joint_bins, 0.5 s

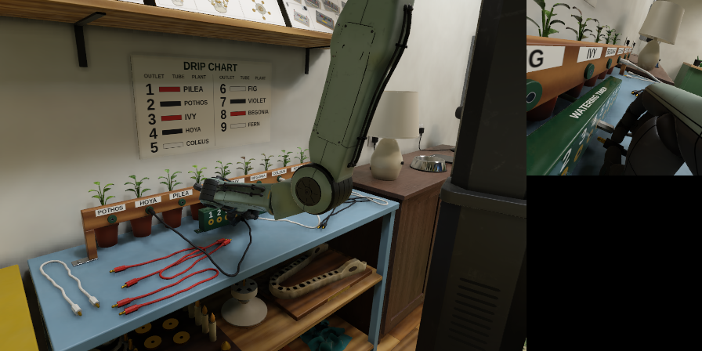R joints 5 7 74 -58 -74 115, 554 -227 802, 30 -33 -90, -20 -94 28, 0, tips 24 42 128, 24 68 131, 8 54 75, -14 52 67. Torso joints 744. Base. Camera -109 573 1263, 56 -78 -28, -81 -59 1

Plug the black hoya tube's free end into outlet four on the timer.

128 128 128 128 128 128 0 128 128 128 128 128 128 128 128 128 128 127 129 128 128 128 128
